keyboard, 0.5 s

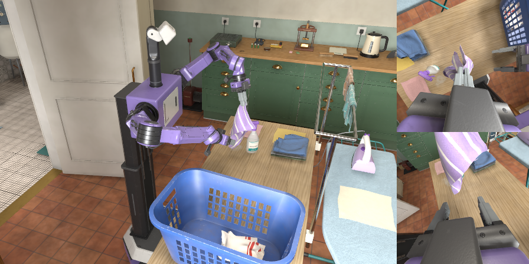R 140 935 1423, 46 58 67, 82 0 -57, 69. L 233 790 1551, 20 94 -28, -81 0 -58, 3. Base. Camera 2032, 0 53 85, 100 1 0

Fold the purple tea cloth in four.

L> z3
